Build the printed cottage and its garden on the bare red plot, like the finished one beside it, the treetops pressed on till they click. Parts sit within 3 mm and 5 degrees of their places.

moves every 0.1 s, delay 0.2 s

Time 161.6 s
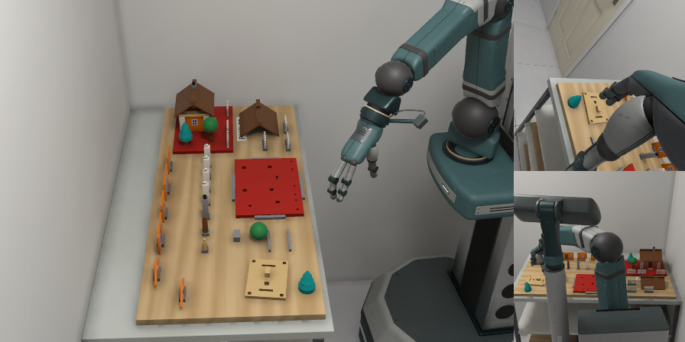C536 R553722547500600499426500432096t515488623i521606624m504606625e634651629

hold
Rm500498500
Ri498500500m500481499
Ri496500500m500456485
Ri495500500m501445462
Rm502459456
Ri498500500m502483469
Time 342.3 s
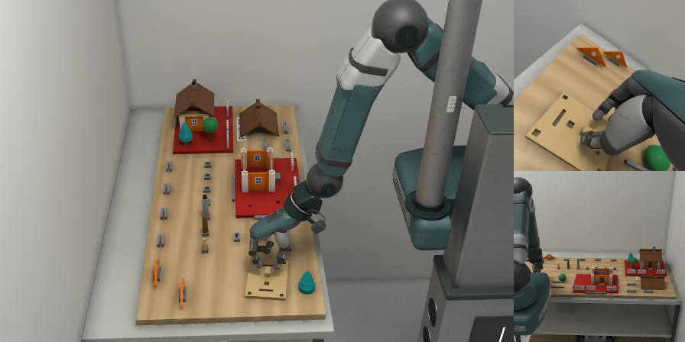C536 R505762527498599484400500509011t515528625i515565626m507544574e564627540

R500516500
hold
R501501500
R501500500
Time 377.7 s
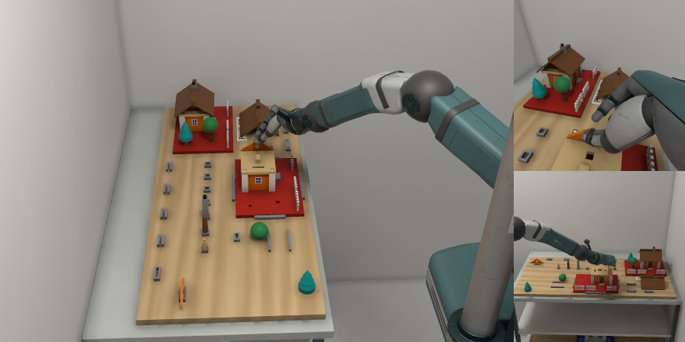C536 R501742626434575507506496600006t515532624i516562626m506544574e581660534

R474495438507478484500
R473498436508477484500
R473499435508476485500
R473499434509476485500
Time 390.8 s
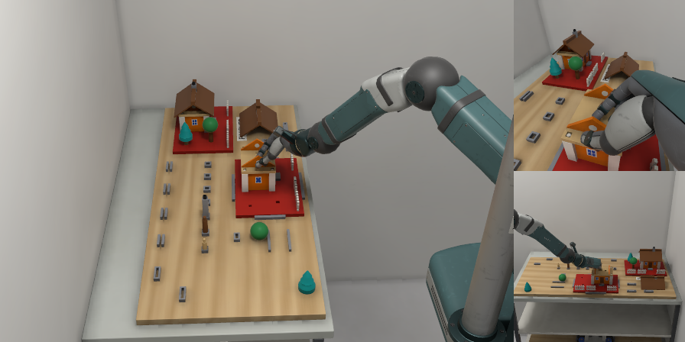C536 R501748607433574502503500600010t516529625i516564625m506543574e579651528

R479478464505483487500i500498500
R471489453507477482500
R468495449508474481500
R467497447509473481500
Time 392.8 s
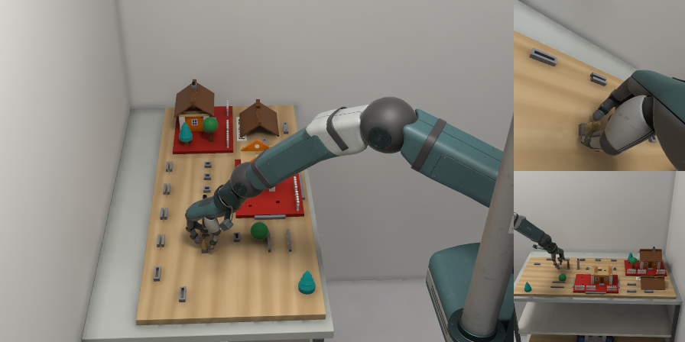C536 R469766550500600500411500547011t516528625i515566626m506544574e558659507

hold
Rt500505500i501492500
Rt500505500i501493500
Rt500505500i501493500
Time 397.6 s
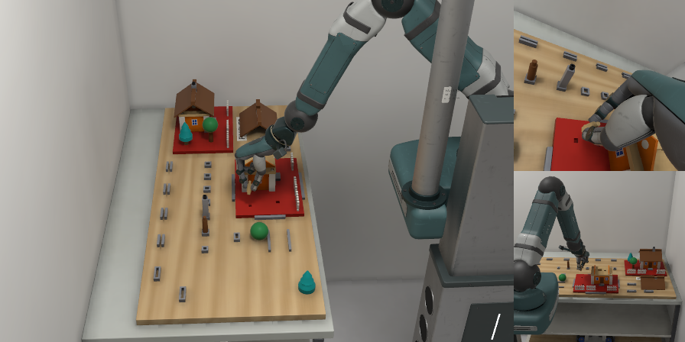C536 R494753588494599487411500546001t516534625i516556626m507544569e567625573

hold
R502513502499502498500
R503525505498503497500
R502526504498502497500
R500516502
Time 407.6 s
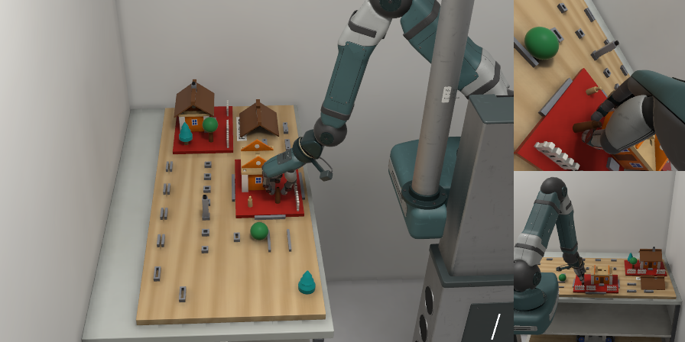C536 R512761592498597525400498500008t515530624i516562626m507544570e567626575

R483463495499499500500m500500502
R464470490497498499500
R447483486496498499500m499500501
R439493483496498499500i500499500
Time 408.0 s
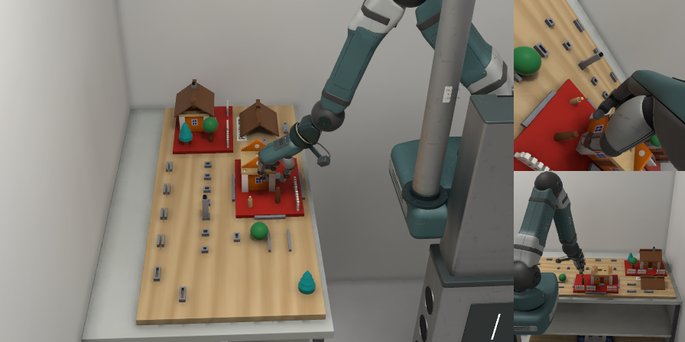C536 R508750591498597524400498499013t515527624i515567626m507544573e574619572

R437499482496498499500
R437501481496499500500
R443509483496499500500
R453517485497500500500
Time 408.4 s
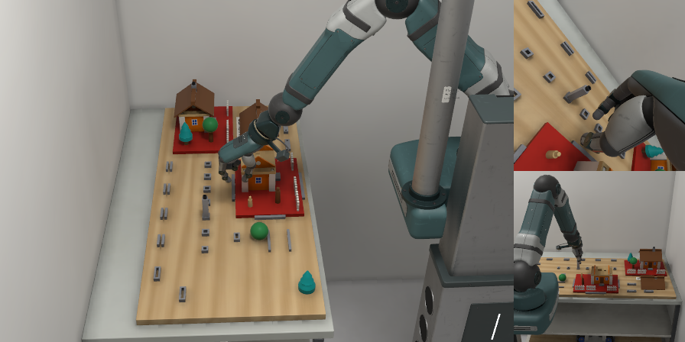C536 R484747584500598518400500497013t515527624i515566626m506543574e568624569

R472525491
R489528496
R499519499
R501508499
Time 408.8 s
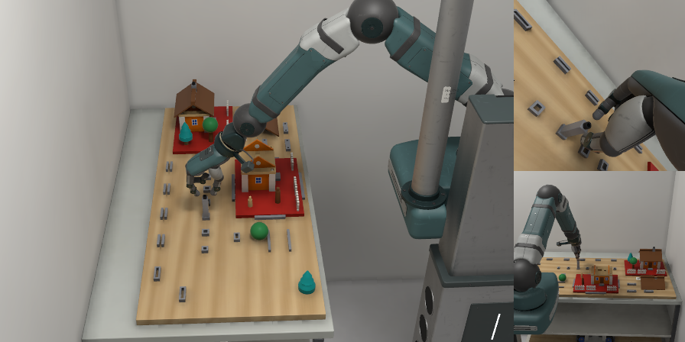C536 R468754580500599515400501496013t515527624i515566626m506543574e557636567

hold
hold
Rt500505500i500493500
hold
Rt500505500i500493500
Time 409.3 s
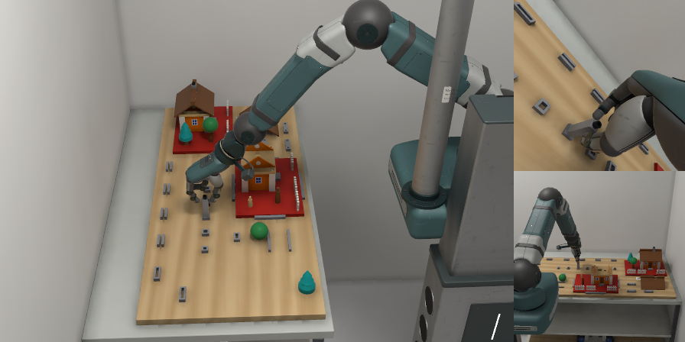C536 R467757579500599515400500496013t515527624i515566626m506543574e555639567

Rt500505500i501493500
Rt500505500i501493500
Rt500502499i501495498
R500499500t501503499i501495498m500500498
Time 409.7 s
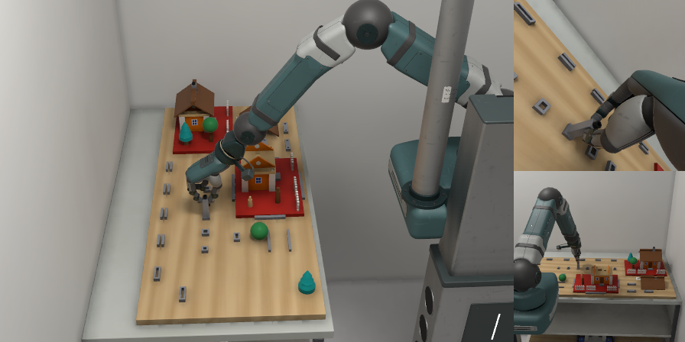C536 R468757579499599515400500496004t515532625i516559626m506543574e555639567

R500491500m501500497
R500478500
R501457500t500504499m500500498
R503442499500500500500
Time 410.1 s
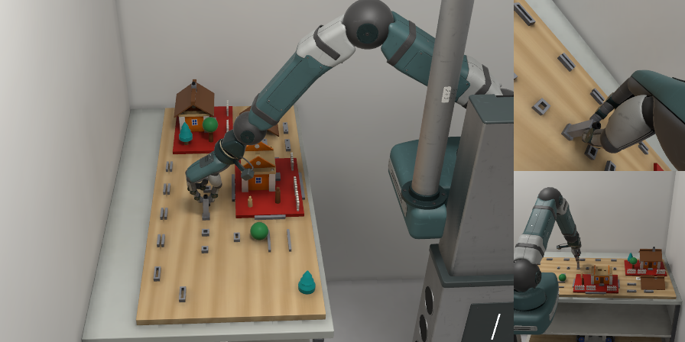C536 R467756579500599515400500496004t515531625i516557626m506543572e555638567

R514439495
R529448490499500499500
R546469483
R559488479498500499500
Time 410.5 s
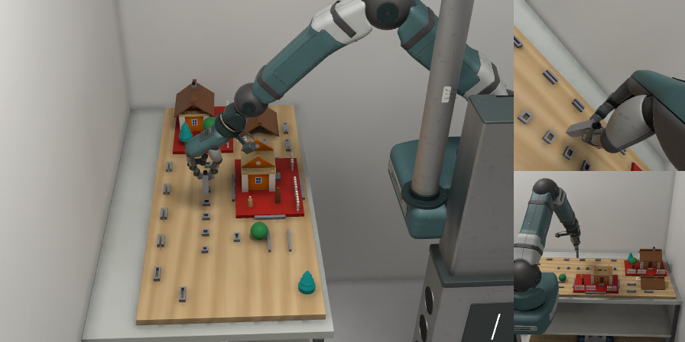C536 R468739579499599515400500496004t515531625i516557626m506544570e565626565

R565499476498500499500
R562500477498499499500
R541501485
R517501493
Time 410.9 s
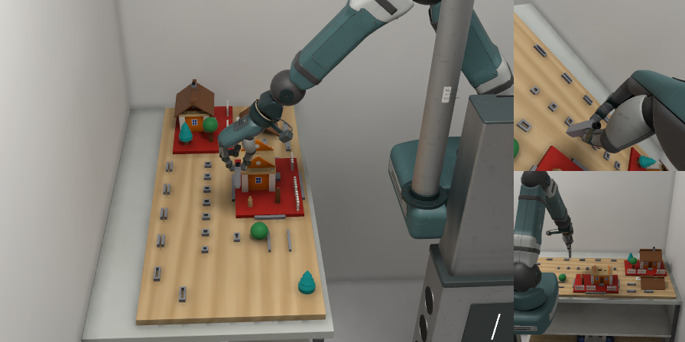C536 R491728571499599512400500496004t515531625i516557626m506544570e582613562

hold
hold
hold
hold
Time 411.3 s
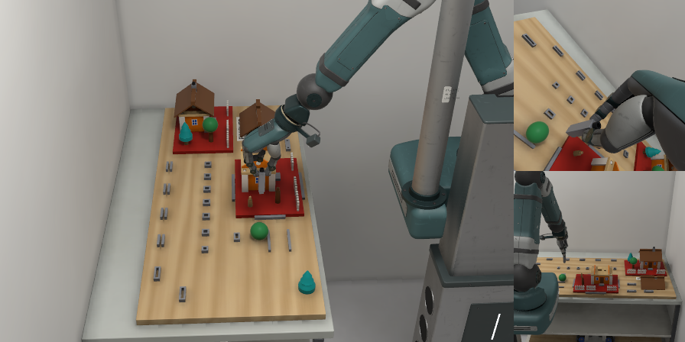C536 R501728567500599511400500495004t515531625i516557626m506544570e588609560

B503500500
B513500500
B527500499
B541500499
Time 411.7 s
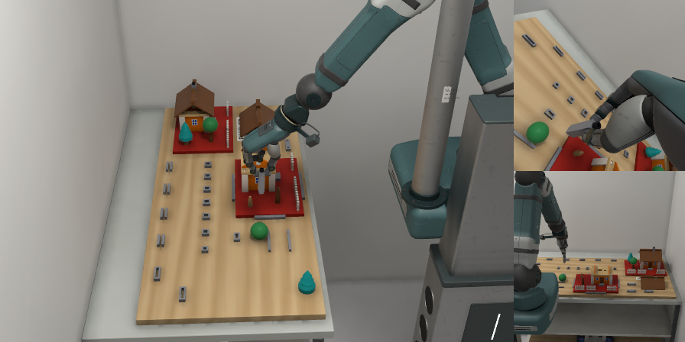C536 R501728567500599511400501495004t515531625i516557626m506544570e588609560

B552500498
B560500498
B565500498
Rt501504499i500497499m500500499 B565500498
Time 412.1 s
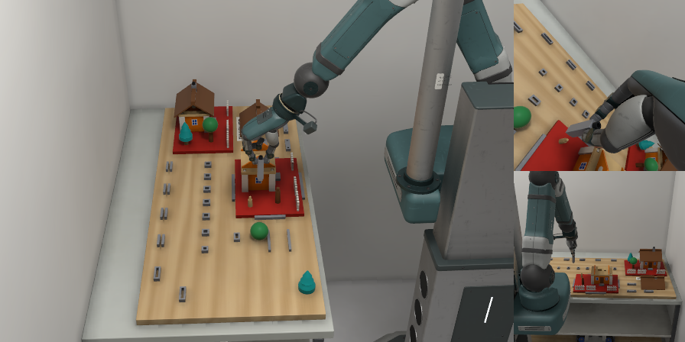C536 R501728582500599511400501495004t515531625i516557626m506544570e587609575

B561500499
B554500499
B545500499
B532500499
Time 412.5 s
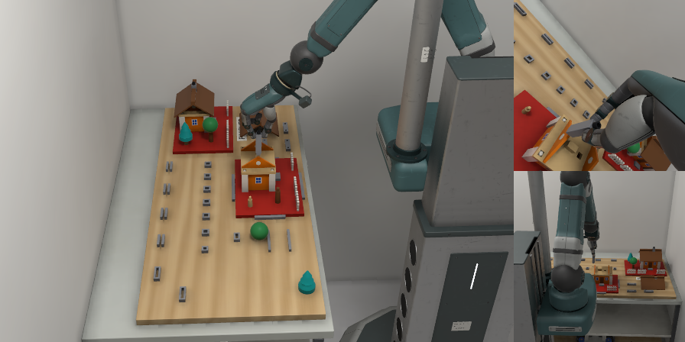C536 R500728609500599511400501496004t515532625i516557626m506544570e586609601

B517500499
hold
hold
hold
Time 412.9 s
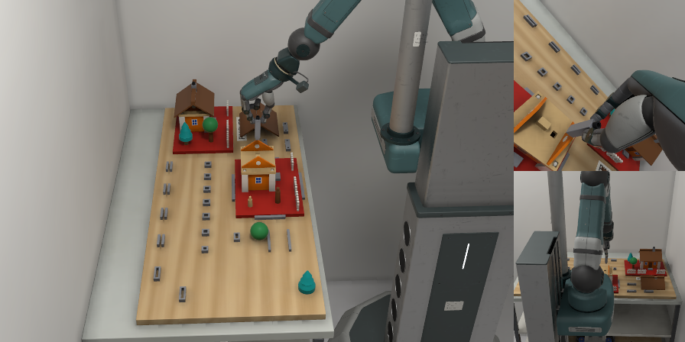C536 R499728624500599511400501496004t515532625i516557626m506544570e586609615

hold
hold
hold
R500515498499501499500
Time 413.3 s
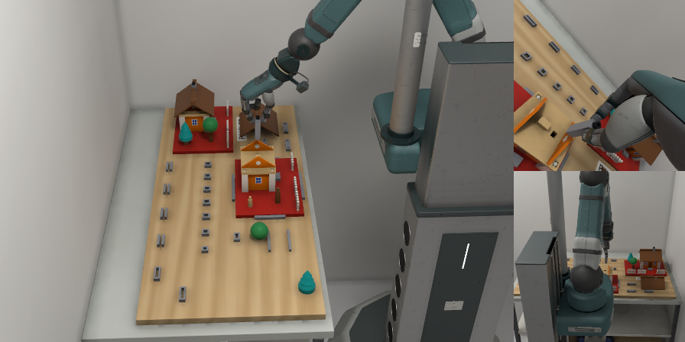C536 R499728623500599511400501496004t515532625i516557626m506544570e586609615

R499529498499501498500
R498529498499501498500
R499519499
hold
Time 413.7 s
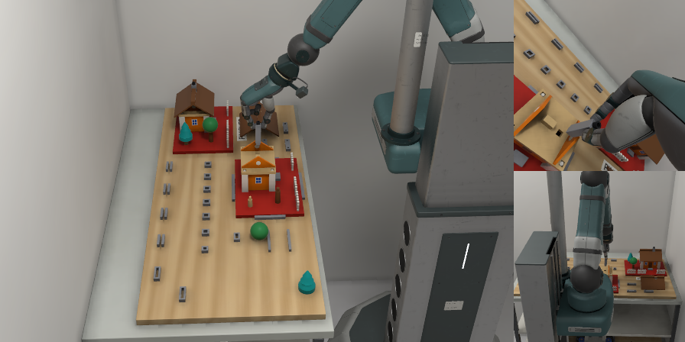C536 R499734622502599510400502497004t515532625i516557626m506544570e581611616

R502503500
hold
hold
R500500500
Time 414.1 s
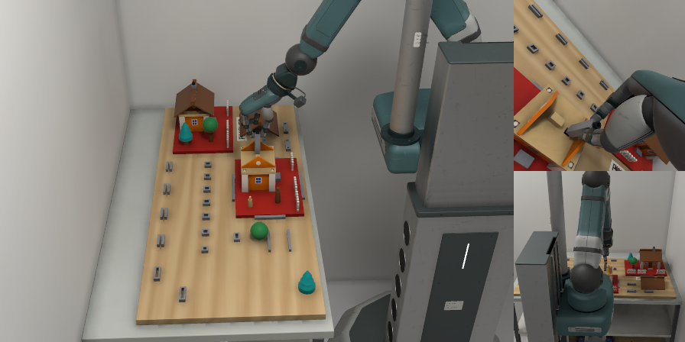C536 R499738622502599510400503497004t515532625i516557626m506544570e577614616

R500502500
R500504500
R500505500
hold
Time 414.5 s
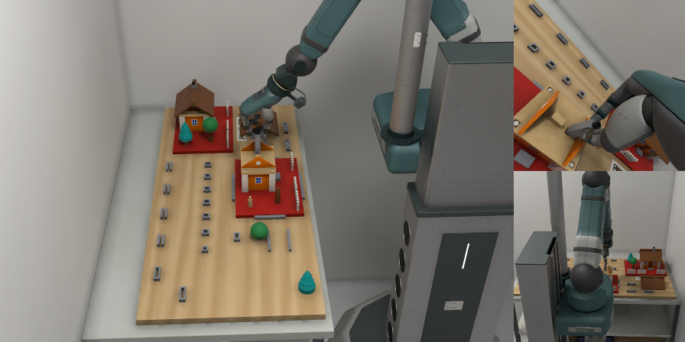C536 R499739622502599510400503497004t515532625i516557626m506544570e577614616

hold
hold
R500502498
R500504497
hold
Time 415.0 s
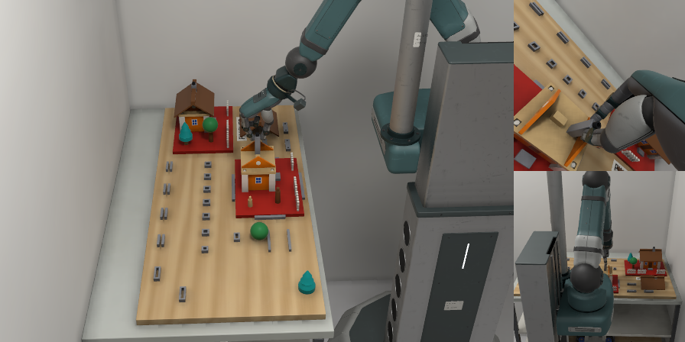C536 R499740622502599510400503497004t515532625i516557626m506544570e576614616

R500501499500500500500
hold
hold
R500500500t500502499i500498499
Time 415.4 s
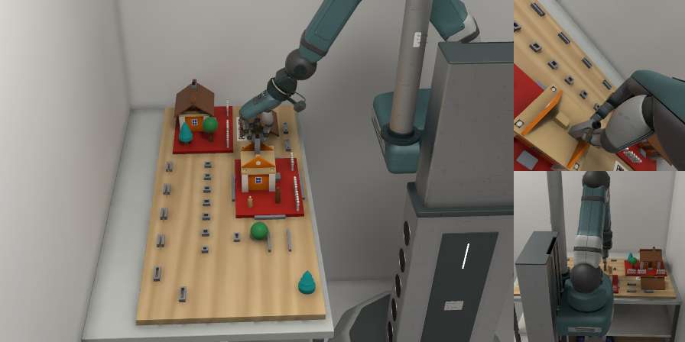C536 R499741621502600510400503497004t515532625i516557626m506544570e575615616

R500499500t500501500i500501500
Rt500498500i500502500
R500498500t500496500i499504500
Rt500492500i499510500m500500501
R501496500t500495500i499508500m500500502
R501483500t500499500m500500502
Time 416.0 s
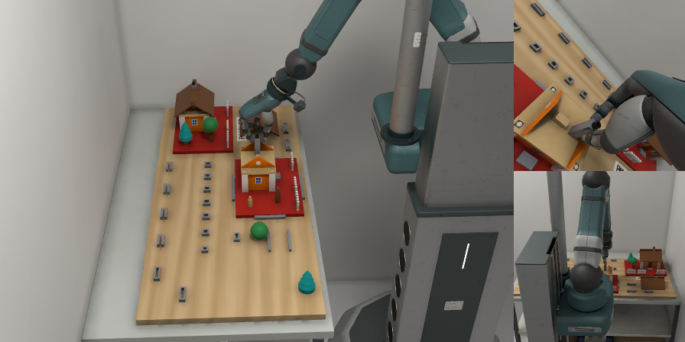C536 R499741621502600510400503497007t515530625i516559626m506544570e576615616

R500469504501500500500t500502500m500500502
R500469524504500501500i500500499m500500502
R501479546508500502500m500500502
R501491562510500503500
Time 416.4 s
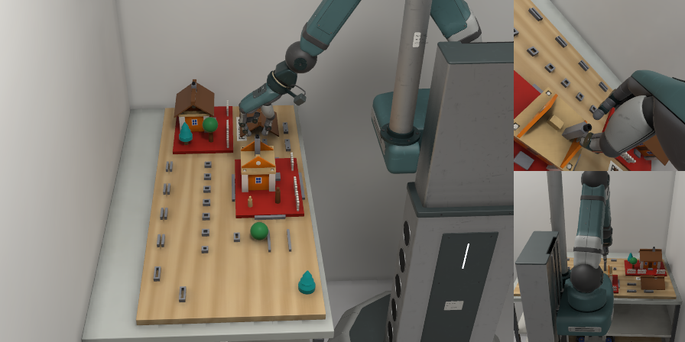C536 R499737621502600510400503497015t515526625i515567626m506544572e580612616

R501497569512500503500m500500501
R502500571513500502500
R502501572513500501500
R502502573513500500500
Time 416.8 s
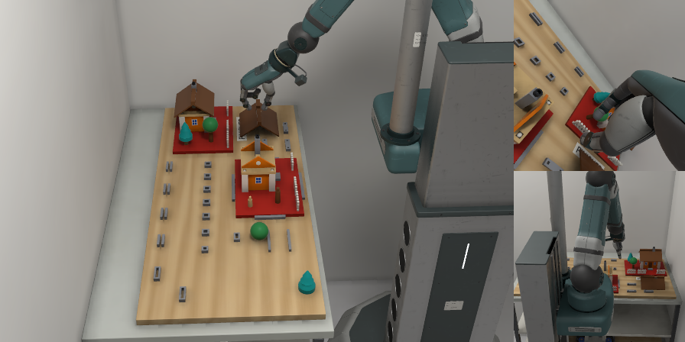C536 R499729644499597522400500497013t515527625i515566625m506544574e584610622

R502505571514499500500
R502522561512499500500
R502542547509499500500
R502559528506500500500
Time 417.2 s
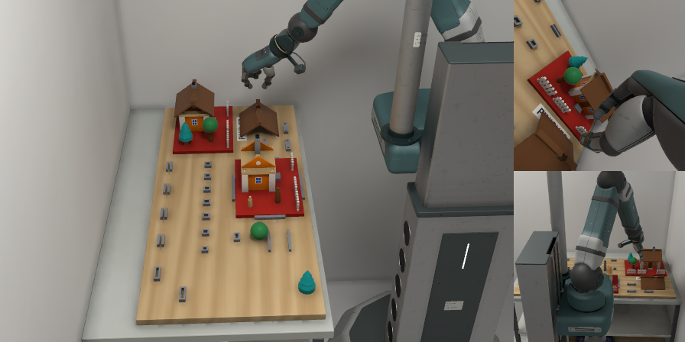C536 R499730672498592539400500497013t515527625i515566625m506544574e581614631

R501563512503500500500
R502544503
R501519500
hold
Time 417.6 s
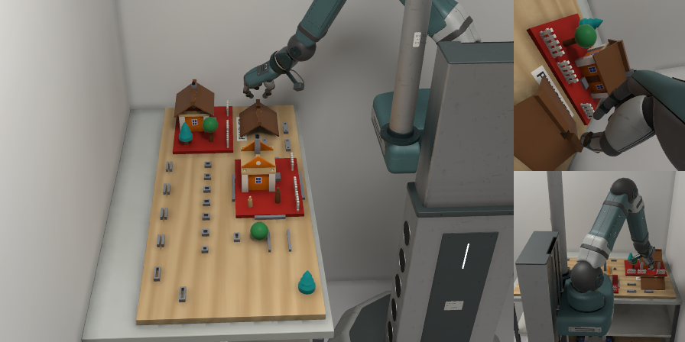C536 R500750686499588547400500496013t515527625i515566625m506544574e570627642

hold
hold
hold
R500510499t500503499i500499500
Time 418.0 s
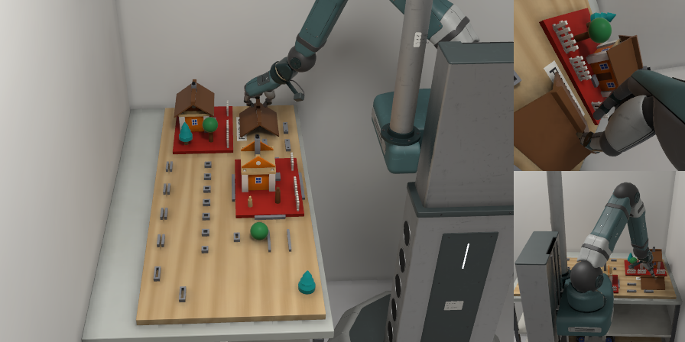C536 R500755686498588548400500496013t515527625i515566625m506544574e567630643

R500519499501499500500t500504499i500498500m500500498
R500517500t500502500i500499500m500500499
R500507500500500500500t500502500i500499500m500500498
Rt500499500i500501500m500500501
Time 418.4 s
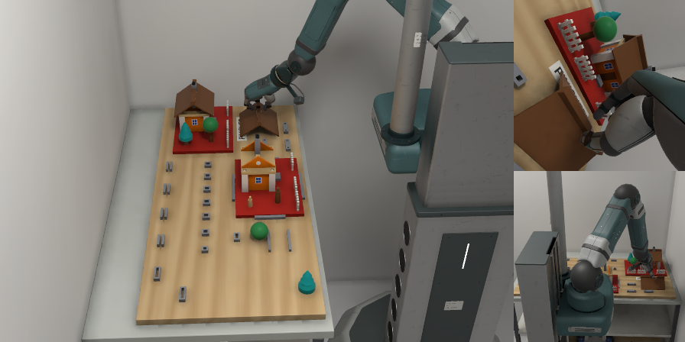C536 R500758685498588548400500496011t515529624i515566625m506544574e565632644

Rt500498500i500500501
Rt500503500i500496500
hold
Ri501494500
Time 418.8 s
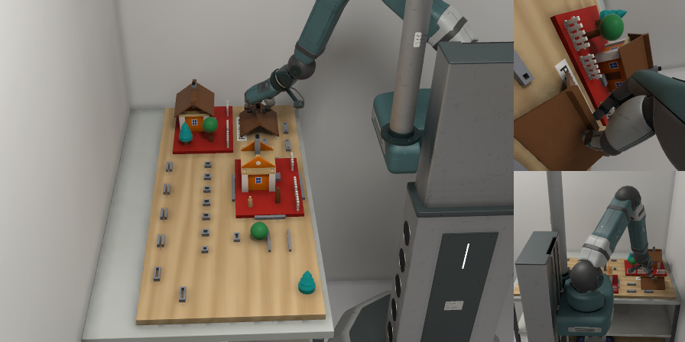C536 R500760685498588548400500496010t515529624i515566625m506544573e564634645

Rt500503500i501495500
Rt499503500i500495500
Rt499503500i500495500
Rt500501499i500498499
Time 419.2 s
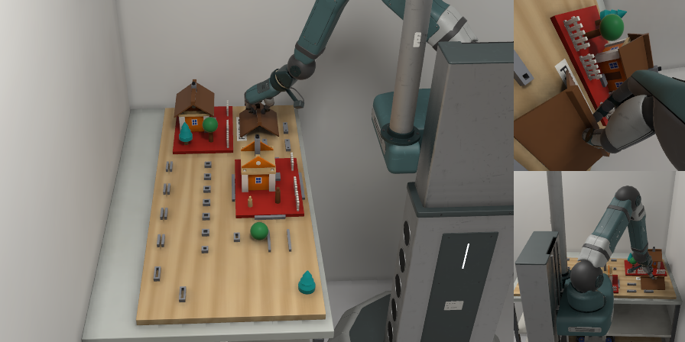C536 R500760685498588548400500496003t516533624i516560626m506544574e564634645

Rt501503499i501496498m500500498
Rt501505499i501495498m500500497
Rm500500497
Rm500500497
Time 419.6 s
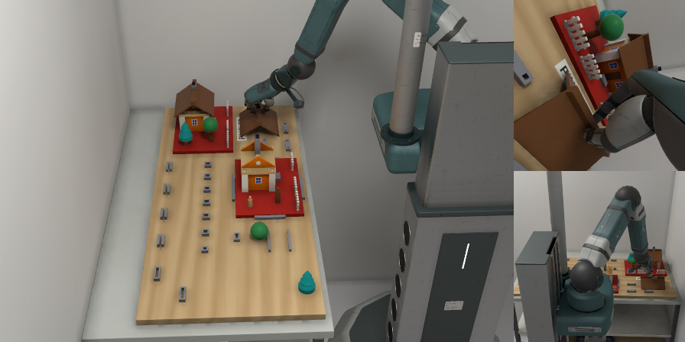C536 R500760685498588548400500496002t515533624i516558625m506544574e564634645

hold
hold
R500480500t500508498i501493498m500500498
R500460500i501492498m500500497
R500448500m500500497
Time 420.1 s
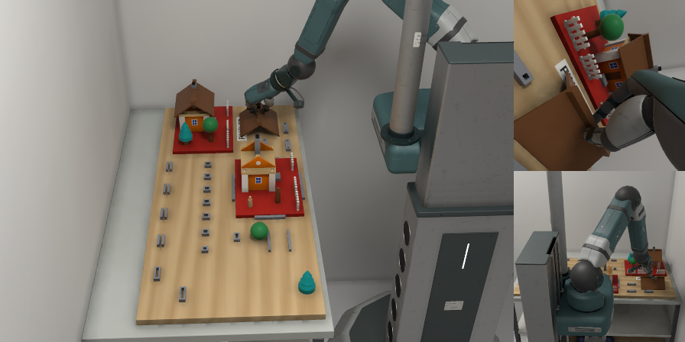C536 R500760685498588548400500496001t515534624i516557625m506544569e564634645

R500449499m500500497
R494454497499499500500t501508497m500500497
R489463494499499499500
R491478495499499499500m500501498
